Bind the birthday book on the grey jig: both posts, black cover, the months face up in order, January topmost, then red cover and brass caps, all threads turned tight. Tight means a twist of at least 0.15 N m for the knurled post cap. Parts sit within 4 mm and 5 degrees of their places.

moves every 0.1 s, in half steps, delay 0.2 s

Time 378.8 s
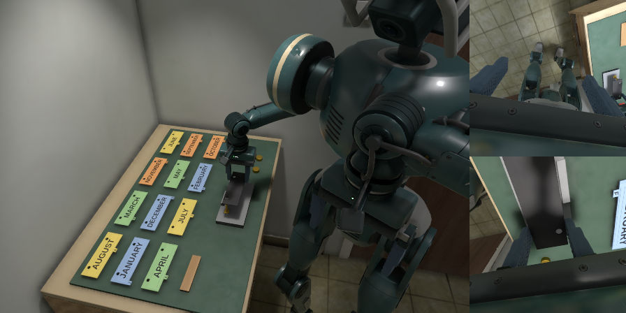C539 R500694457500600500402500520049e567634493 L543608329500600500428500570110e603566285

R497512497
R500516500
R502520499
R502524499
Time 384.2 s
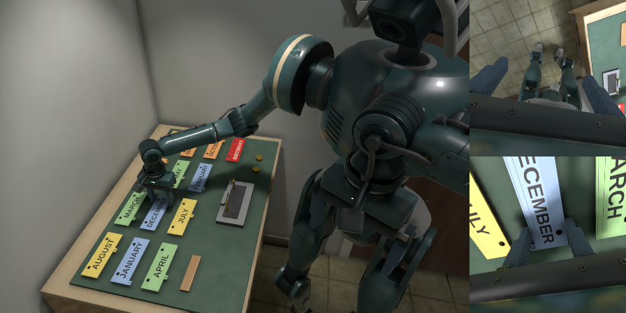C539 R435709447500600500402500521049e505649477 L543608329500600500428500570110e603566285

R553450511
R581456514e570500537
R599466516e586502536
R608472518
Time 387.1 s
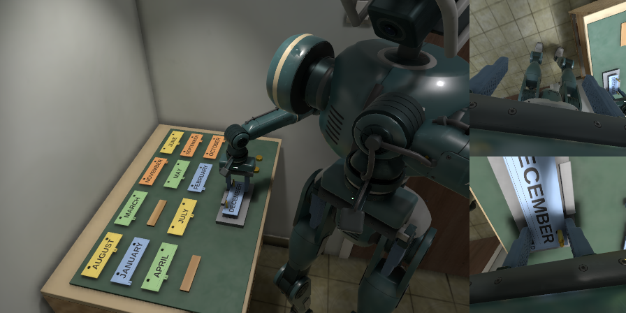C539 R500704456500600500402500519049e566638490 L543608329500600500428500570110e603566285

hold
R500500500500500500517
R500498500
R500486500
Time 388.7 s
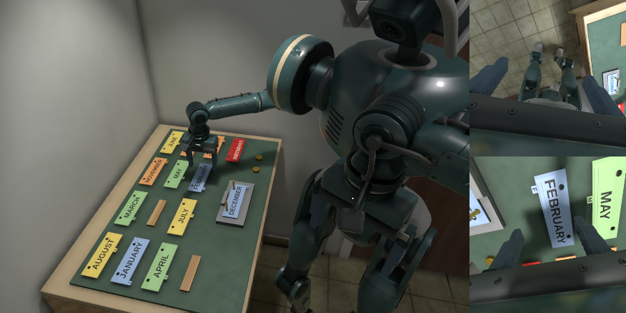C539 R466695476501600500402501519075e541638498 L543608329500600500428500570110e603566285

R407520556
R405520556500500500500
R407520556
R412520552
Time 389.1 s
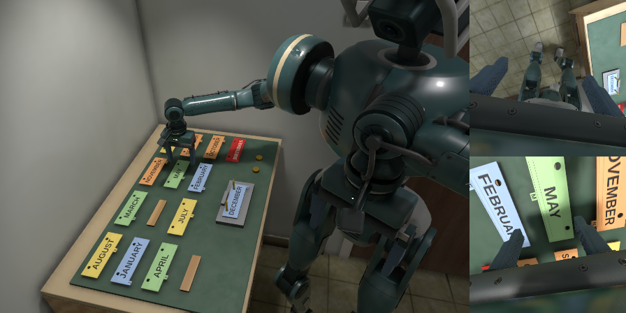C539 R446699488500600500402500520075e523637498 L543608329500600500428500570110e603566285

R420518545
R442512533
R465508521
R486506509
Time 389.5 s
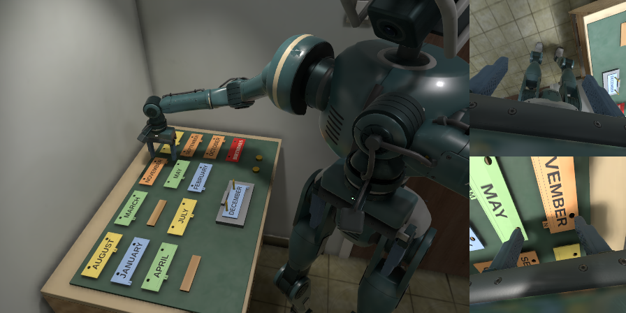C539 R427702499501600499402501521075e503634493 L543608329500600500428500570110e603566285

R497502503
hold
hold
R501518497
R501532496500500500493
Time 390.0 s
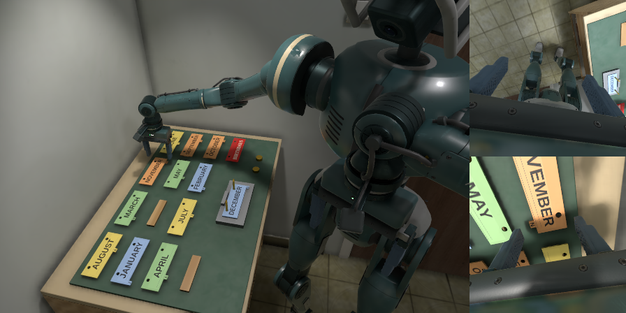C539 R424702501500600500402500520075e498632491 L543608329500600500428500570110e603566285

R501534497
R501524497
R502512499
hold
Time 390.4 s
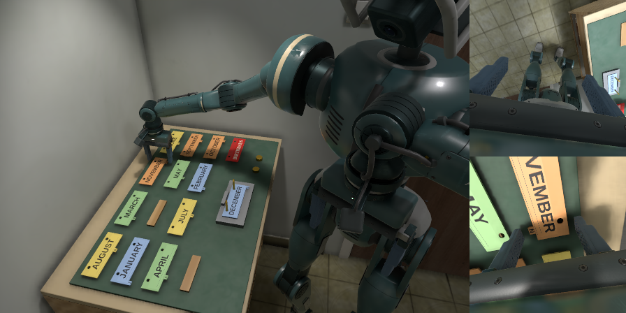C539 R424707500500600500402500520075e496634489 L543608329500600500428500570110e603566285

hold
R500500500500500500486
hold
hold
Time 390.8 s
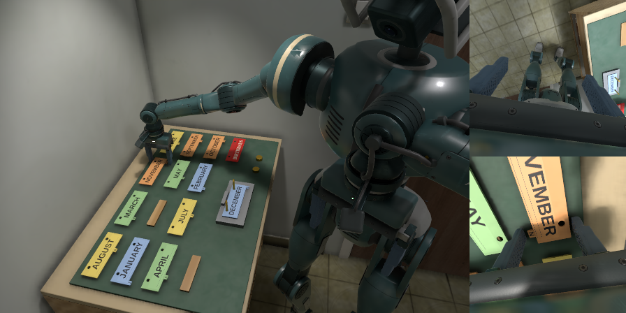C539 R424709500500600500402500521068e496634488 L543608329500600500428500570110e603566285

R500500500500500500493
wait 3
R498488501
R502474499
R521458488
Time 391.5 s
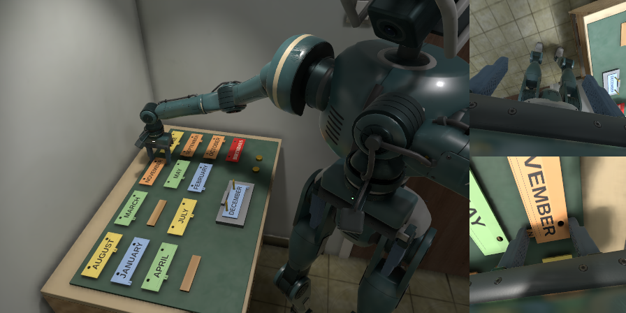C539 R424709500500600500402500521058e496634488 L543608329500600500428500570110e603566285

R545454478
R571460467e584514534
R587472457
R596478452
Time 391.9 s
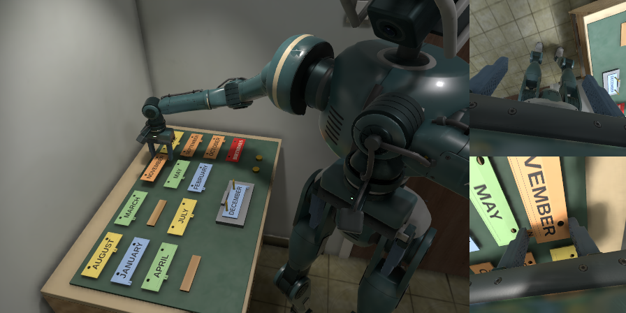C539 R429701497500600500402500520058e504634494 L543608329500600500428500570110e603566285

R597480449
R597482449
R595484450
R597484449
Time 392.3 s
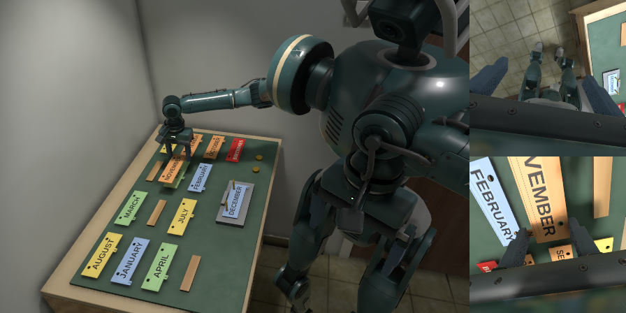C539 R449696487500600501402500520058e524637499 L543608329500600500428500569110e603566285

R597482449
R596482448
R596484448
R596488448e585492481
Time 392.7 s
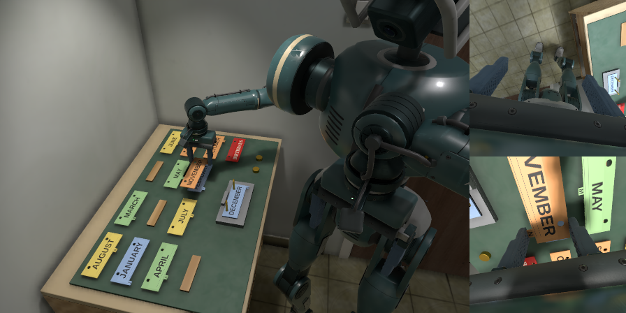C539 R470692477500600500402500520058e542637499 L543608329500600500428500570110e603566285

R595492450500500500500e586492472
R589500452e588504455
R577508459e578506452
R548518473
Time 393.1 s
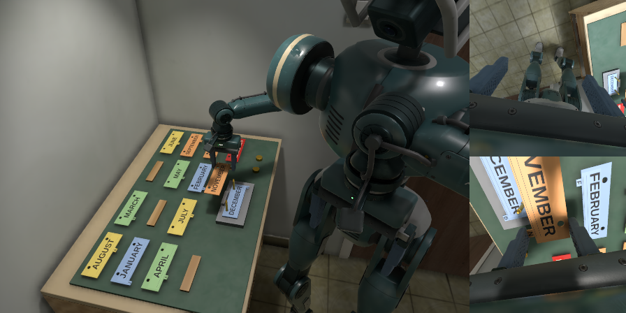C539 R491690466500600500402500520058e561635495 L543608329500600500428500570110e603566285

R522524490
R506518498
hold
hold
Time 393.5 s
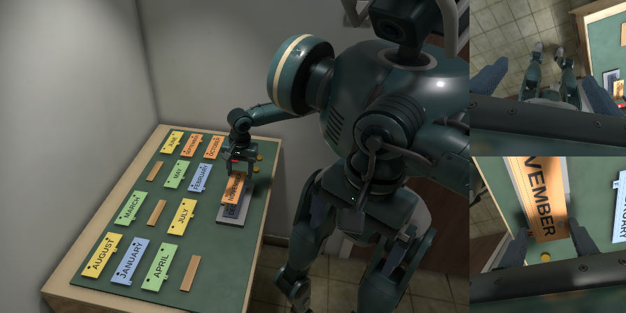C539 R502693460500600500402500520058e572635488 L543608329500600500428500570110e603566285

hold
R497502497
R495506493500498500500
R496512495
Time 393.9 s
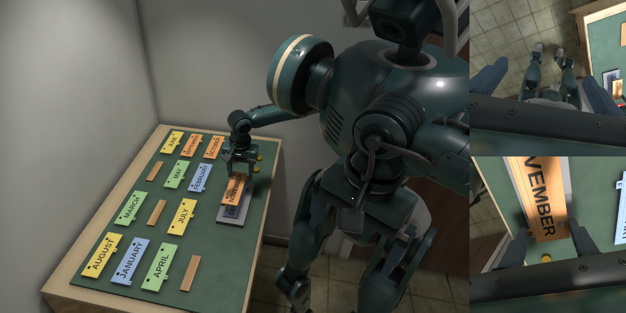C539 R502694460500600500402500520058e572635488 L543608329500600500428500570110e603566285

R499516498
R500518500
R500520500
R502528499
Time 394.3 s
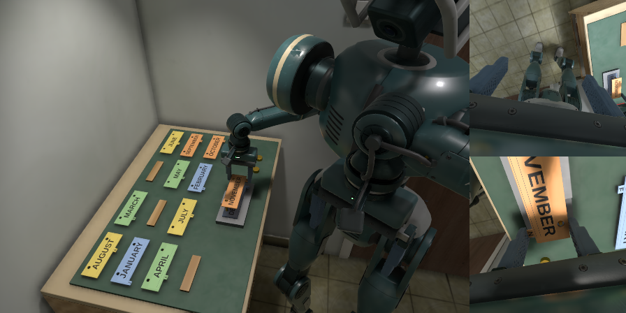C539 R501696459500600500402500519058e571637488 L543608329500600500428500570110e603566285

R502536499
R500536500
R500528500
R500516500
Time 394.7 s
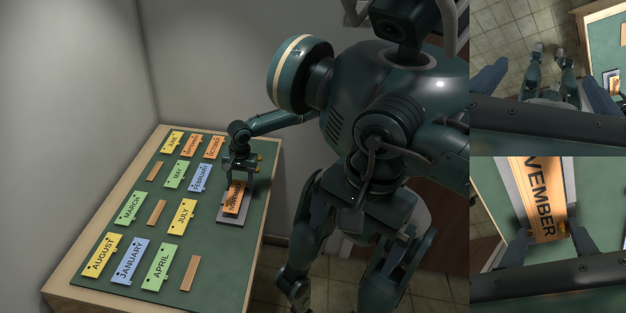C539 R501703459500600500402500519058e572638487 L543608329500600500428500570110e603566285

hold
hold
hold
R500500500500500500517
R500498500
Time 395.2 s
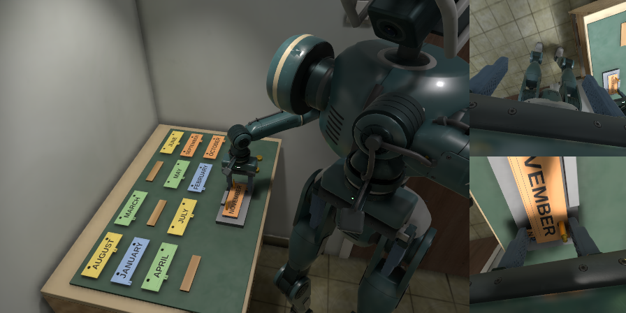C539 R501706459500600500402500519058e571639486 L543608329500600500428500570110e603566285

R500486500
R500470500
R497446503e501490508
R491430511500500500491e496486514
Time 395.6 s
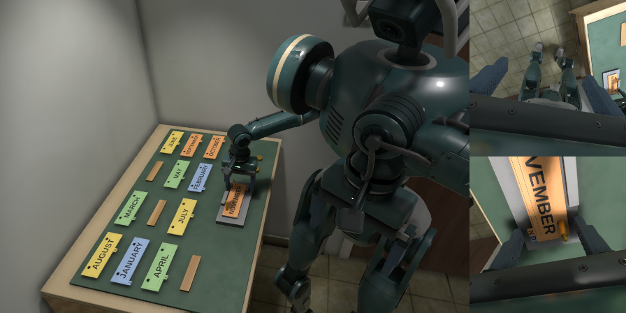C539 R501705459500600500402500519075e571638486 L543608329500600500428500570110e603566285

R475448545e491496510
R459484578e483508506
R452508593e473506514
R451518597e467502520
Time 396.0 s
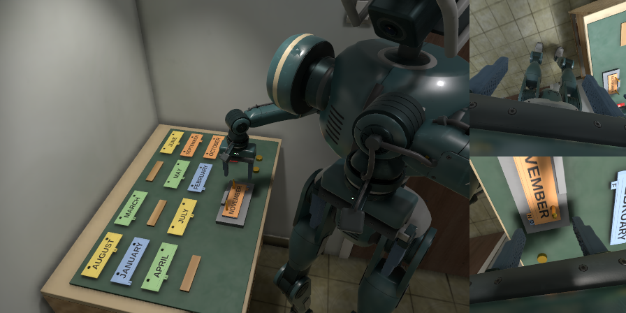C539 R499693463500600500402500519066e571636488 L543608329500600500428500570110e603566285

R451522597e462516507
R451522595500502500500e457518504
R451522595e453506516
R451522595e449498524
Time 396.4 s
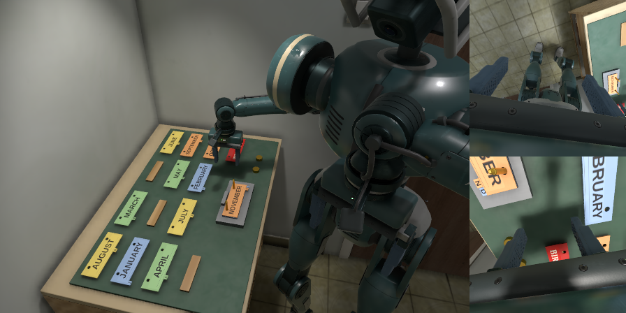C539 R488696484500600500402500519066e564638491 L543608329500600500428500570110e603566285

R454522588
R459518578
R472512559
R483508536
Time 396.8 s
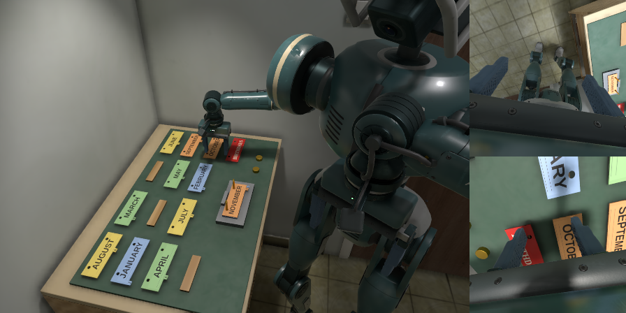C539 R477701503501600499402501520066e552639495 L543608329500600500428500570110e603566285

R493504515
hold
R500500500
hold
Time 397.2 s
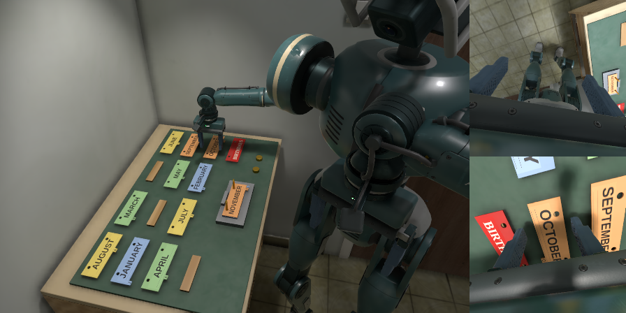C539 R473702512501600499402501520066e547638497 L543608329500600500428500569110e603566285

R500504500
R501520496
R500536494500500500493
R500536494
R499524498
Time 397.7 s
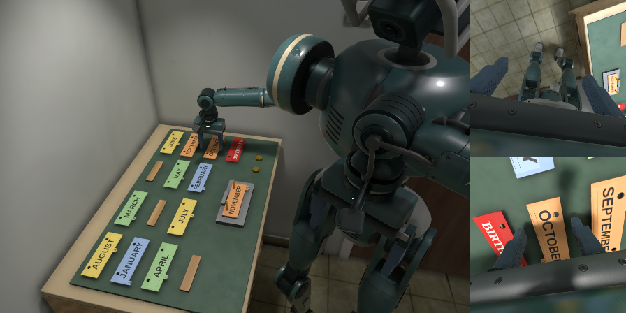C539 R473704512500600500402500520066e546638497 L543608329500600500428500570110e603566285

R500512500
hold
hold
R500500500500500500486
